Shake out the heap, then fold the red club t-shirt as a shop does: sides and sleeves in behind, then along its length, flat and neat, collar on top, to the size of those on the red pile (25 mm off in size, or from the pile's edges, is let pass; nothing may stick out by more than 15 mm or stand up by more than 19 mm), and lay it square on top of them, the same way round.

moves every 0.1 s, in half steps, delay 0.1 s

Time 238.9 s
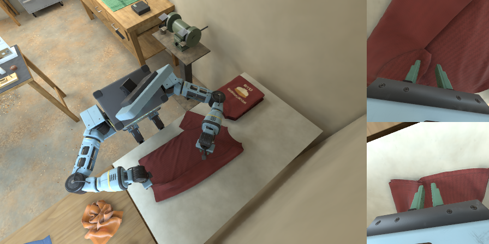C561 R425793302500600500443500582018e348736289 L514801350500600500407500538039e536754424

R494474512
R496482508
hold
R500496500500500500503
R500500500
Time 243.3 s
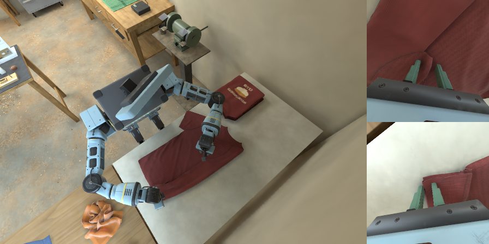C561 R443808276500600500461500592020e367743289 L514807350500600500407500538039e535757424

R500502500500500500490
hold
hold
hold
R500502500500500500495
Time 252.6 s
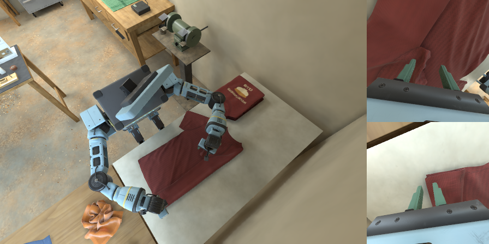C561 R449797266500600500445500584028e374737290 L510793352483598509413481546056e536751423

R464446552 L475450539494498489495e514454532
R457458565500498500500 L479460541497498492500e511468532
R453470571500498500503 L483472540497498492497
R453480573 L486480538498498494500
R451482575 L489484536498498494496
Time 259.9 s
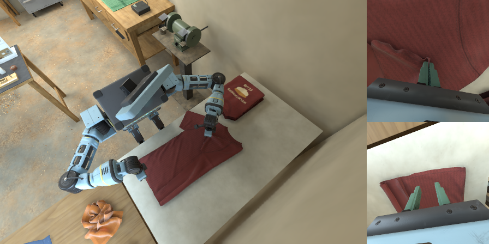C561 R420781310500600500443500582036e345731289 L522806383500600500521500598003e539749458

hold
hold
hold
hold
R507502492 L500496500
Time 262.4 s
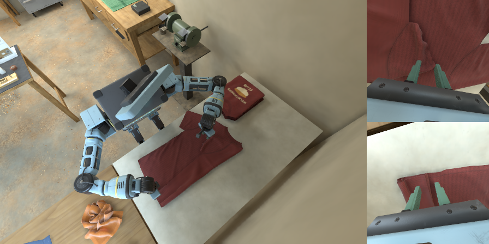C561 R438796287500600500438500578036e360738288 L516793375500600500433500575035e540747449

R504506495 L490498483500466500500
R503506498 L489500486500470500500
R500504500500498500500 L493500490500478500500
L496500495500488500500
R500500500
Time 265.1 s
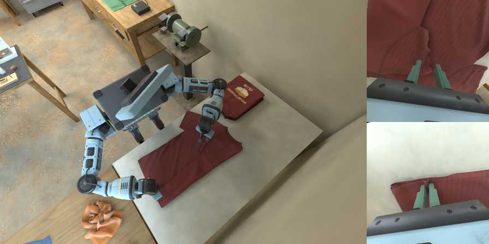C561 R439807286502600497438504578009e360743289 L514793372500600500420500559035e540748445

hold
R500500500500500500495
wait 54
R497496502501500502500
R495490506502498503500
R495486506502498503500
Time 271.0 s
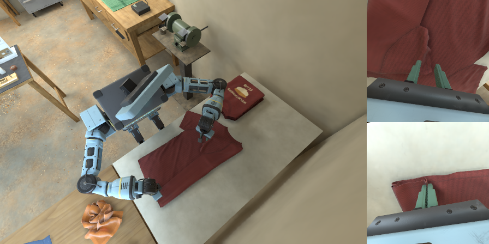C561 R439807286501600498437503578003e360742289 L514793372500600500420500559035e540748445

R495486506504500502500
hold
hold
R500500500
hold
R500500500497500500500
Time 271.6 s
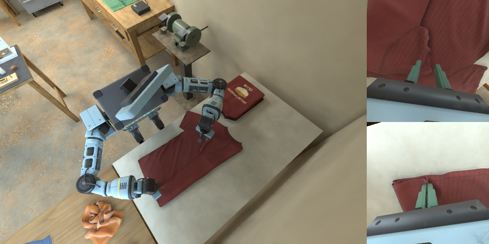C561 R438804287500600500437500578003e360742289 L514793372500600500420500559035e540748445

R498502501488500491500
R498504501478500481500
R498506504473500478500
R498504504474500479500e467496500
R498502504485500486500
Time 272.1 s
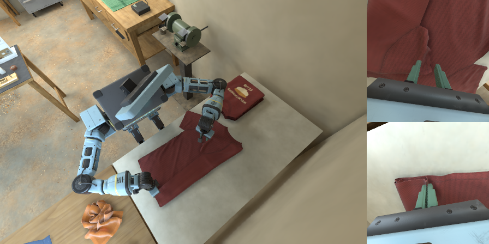C561 R437805288516597480439526575003e352742289 L514793372500600500420500559035e540748445

hold
R500500500499500498500
hold
hold
hold
R500500500500500500514
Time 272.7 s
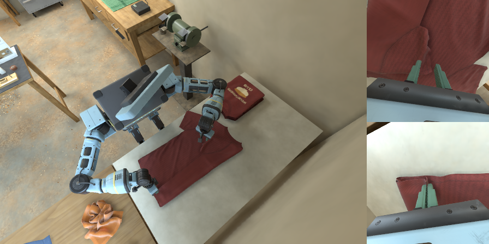C561 R437805288517596478440528575003e351742289 L514793372500600500420500559035e540748445

hold
hold
hold
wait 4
R498490501501500502500
R496480505
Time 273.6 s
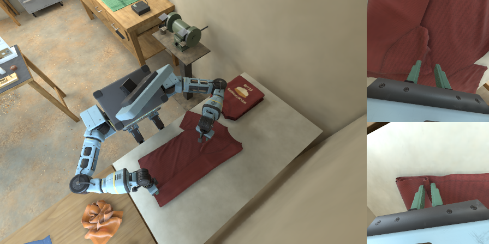C561 R437805288517596479440527575017e351741289 L514793372500600500420500559035e540748445

R493466510502500503500
R488458514505500504507
R486456518509498506500
R481460522512498509507
R478462524511500512500
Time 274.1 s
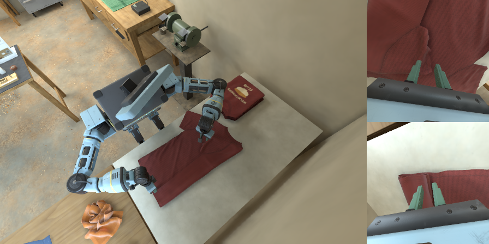C561 R434794292513598485438520576029e350736289 L514793372500600500420500559035e540748445

R478464527510502510503
R481472524509500508500
R485484516506500505500
R493492508504500502500
hold
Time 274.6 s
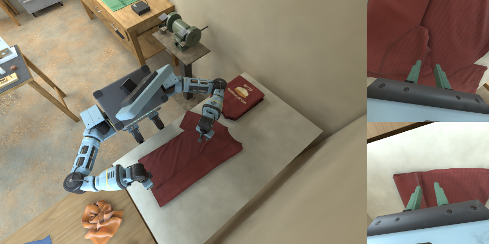C561 R429788297507599492437511577032e349734289 L514793372500600500420500559035e540748445

hold
R500500500 B499500500
B491500500
B476499500
B461498500
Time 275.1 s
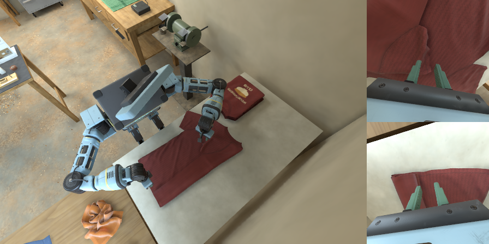C561 R426788302506600492437510577032e346734292 L511794377500600500420500559035e537748448

B451497500
B447497500
B449498500
B460499500
B475499500
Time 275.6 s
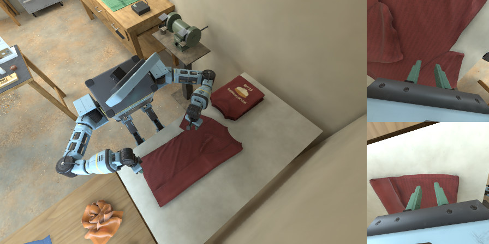C561 R410787322507599492437511577032e329734313 L495793397500600499420501559035e521748468

B490499500
hold
hold
hold
hold
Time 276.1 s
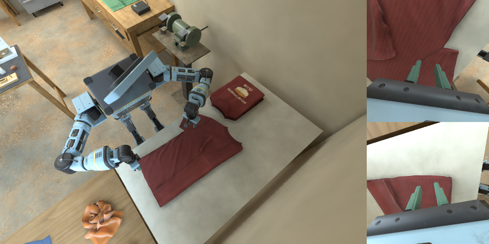C561 R409788323507599492437510577032e328734314 L494793398500600500420500559035e519748470

hold
hold
L498500501
R498502507 L496500511500498500500
R496504515501500502500 L490502523499496498500
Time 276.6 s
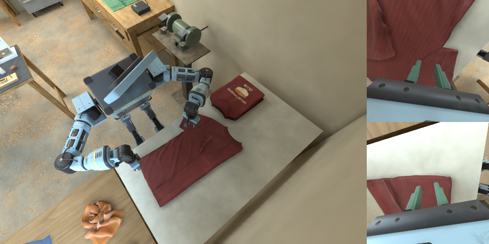C561 R408788324506599492437510577032e328734314 L493793400500600500419500558035e519748471

R495508524 L482504536499492498500
R493514530502500503500 L477506545499490498500
R490520533504500502500 L476508548498488497500
R489522531504500502500 L473512548499488496497
R489526531504502502500 L472516546500488497500
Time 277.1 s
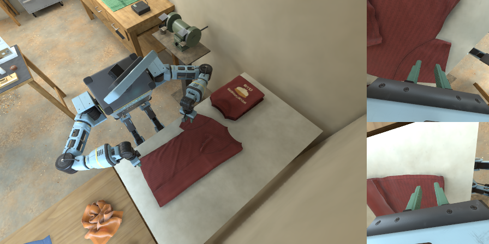C561 R406792331505600495437507577032e328736314 L487795411503600498414504551032e519748481

R490530530502500503500 L473518543499488498500
R489536528501498502500 L473526540499488498500
R489538526501496502500 L474530535500488500500
R490532520501496502500 L478528524500490500500
R494524512500496500500 L485522516500494500500
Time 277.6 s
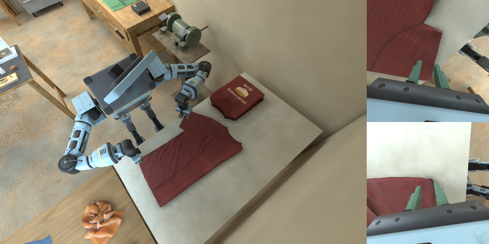C561 R403801339503600496435505576032e329741314 L480802421505600497409505541032e517750488

R498514507 L492512509
hold
hold
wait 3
R500500497 L502500499
hold
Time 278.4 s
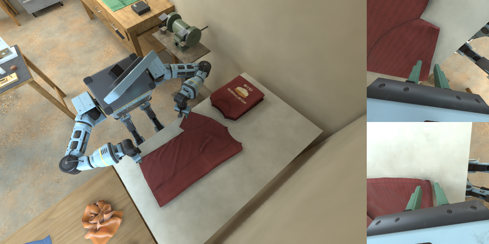C561 R403803339503600496435505576032e328741314 L479803422505600498409505540032e517750489

L502500499
hold
hold
R500510500 L500512500502498499500
R499520498 L500524500
R498524497502500499500 L500526497
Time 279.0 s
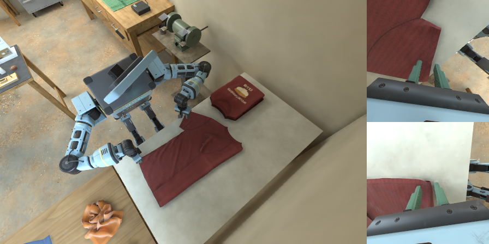C561 R403805339503600496435505576032e328743315 L480806421505600498408505540032e517752488

R498522497e496504501 L502524499
R497514500 L500516500
hold
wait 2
R500502500
hold
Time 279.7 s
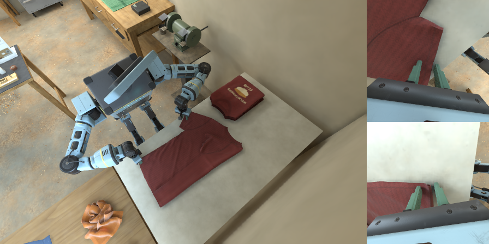C561 R403808339504600496435505576032e328743315 L480809421505600498408505540032e517753488

R500502500
L500502500
R500502500
R500504500
R500504500500500500496 L500502500500500500497
R500502500
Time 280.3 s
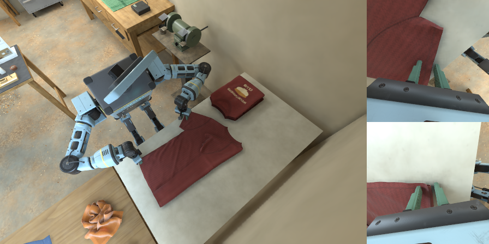C561 R403808339504600496435505576028e328744315 L480809421505600498408506540029e517753488

R500502500500500500494 L500502500500500500495
hold
hold
L498502501
R500502500501500502495 L498502501501500502495
hold
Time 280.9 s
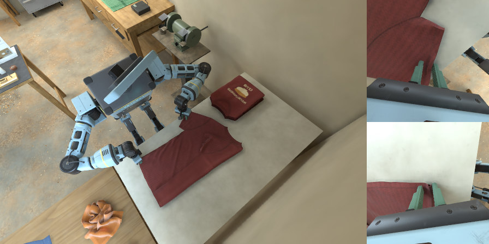C561 R403808339504600496435505576019e328743315 L480809421505600498408506540019e517753488

hold
hold
R498502501500500500496 L500502500500500500496
hold
hold
hold
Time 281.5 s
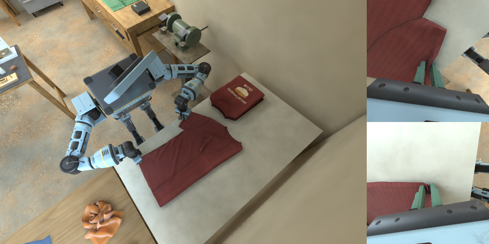C561 R403808339504600496435506576015e328743315 L480809421505600498408506540015e517753488

R500502500500500500496 L498502501501500502496
hold
hold
L500502500500500500500
R500504500501500502497 L500500500500500500497
hold
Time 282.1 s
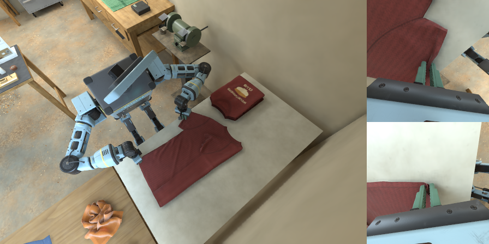C561 R403808339504600496435505576007e328743315 L480809421505600498408505539008e517753488

R498502501 L500502500
hold
R500502500500500500497 L500502500500500500497
hold
R500502500500500500504 L500502500500500500503
hold
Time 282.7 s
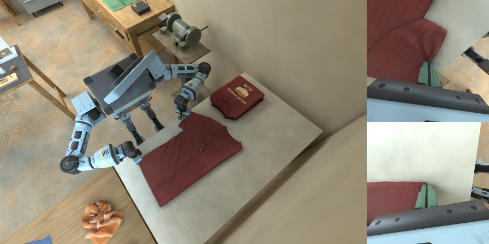C561 R403808339504600496435505576004e328743315 L480809421505600498408506539005e517753488

R500502500500500500495
hold
hold
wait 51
L500502500500500500504
hold
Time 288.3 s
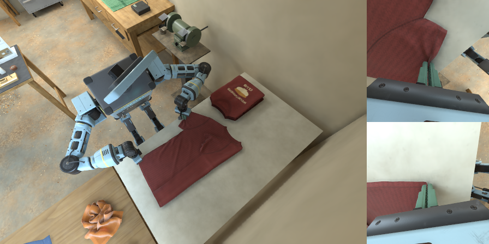C561 R403808339504600496435506576003e328743315 L480809421505600498408506539005e517753489

L500502500500500500495
hold
hold
hold
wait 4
R500500500501500502500 L502492499501502502500
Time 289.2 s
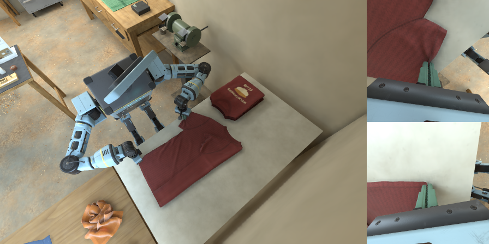C561 R403808339504600496435506576003e328743315 L480809421505600498408506539004e517753489

R499494498 L502480496501506502500
R502488496503500500500 L506468491501508502500
R502484496503500500500 L508458487502510503500
R504484495502500503500 L509454486501512504500
R504484492 L512458486501512504500
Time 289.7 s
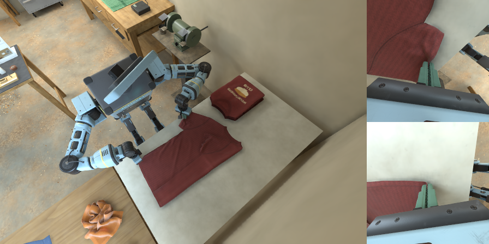C561 R403805338503600498435504576003e328742315 L481801419503600499411503546004e518750487

R504484492502502503500 L512460483502512503500
R505484494 L513460480502512503500
R507484492 L513460478501514502500
R506486491502500503500 L518462477501512502500
R506486491504502502500 L518464474501512502500
